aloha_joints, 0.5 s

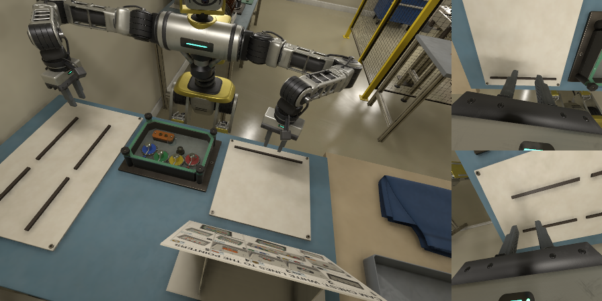R joints 122 82 -112 120 -81 97 131, 344 -357 154, 0 0 -100, 100 -7 0, 35. L joints 101 74 -90 116 97 -98 -151, 373 323 154, 0 0 -100, -25 -97 0, 36. Torso joints 404. Base. Camera 873 196 692, -63 -3 -77, -17 98 11
[1.769, 1.288, -1.576, 2.030, 1.700, -1.709, -2.642, 0.33, 2.137, 1.428, -1.952, 2.088, -1.416, 1.691, 2.291, 0.32, 0.404, 0.000, 0.000, 0.000]

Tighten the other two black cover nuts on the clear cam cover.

done
